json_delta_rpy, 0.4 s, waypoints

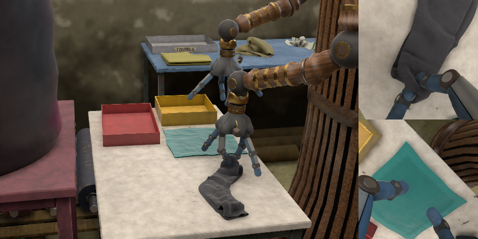R 246 -328 161, 0 0 -100, 2 100 0, 49, tips 0 -35 179, 146 0 157, 0 34 178, -146 0 157. L 320 10 48, 9 5 -100, 86 50 10, 0, tips 0 7 176, 127 0 172, 1 -11 174, -130 0 170. Base. Camera 815 1563 808, -18 -92 -35, -98 19 1

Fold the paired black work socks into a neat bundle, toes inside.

{"right": {"position": {"x": -0.1, "y": -0.1, "z": 0.0}, "thumb": {"thumb_x": 0.0, "thumb_y": -0.3, "thumb_z": -0.1}, "index": {"index_x": 1.0, "index_y": 0.0, "index_z": -0.5}, "middle": {"middle_x": 0.0, "middle_y": 0.4, "middle_z": 0.1}, "ring": {"ring_x": -0.2, "ring_y": 0.0, "ring_z": 0.3}}, "left": {"position": {"x": 0.5, "y": 0.5, "z": 1.9}, "rotation": {"roll": -0.3, "pitch": 0.3, "yaw": 0.0}, "thumb": {"thumb_x": 0.0, "thumb_y": -25.9, "thumb_z": -19.6}, "index": {"index_x": -9.6, "index_y": 0.0, "index_z": 5.0}, "middle": {"middle_x": -1.0, "middle_y": 32.6, "middle_z": -26.2}, "ring": {"ring_x": 7.6, "ring_y": 0.0, "ring_z": 3.9}}}
